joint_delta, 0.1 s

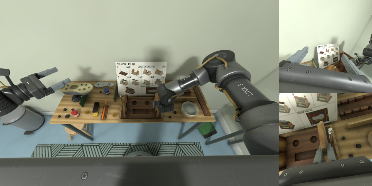R joints 84 13 -127 113 -62 -53 9, 500 -140 929, 56 0 -83, 0 -100 0, 12. L joints 28 98 -60 131 22 5 -106, 469 364 1241, 78 -62 -11, -62 -78 0, 110. Torso joints 872. Base. Camera 124 0 1564, 60 -1 -80, -1 -100 0

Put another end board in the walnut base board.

R481512522493490489482488 L500500499499501501499500 B500500500
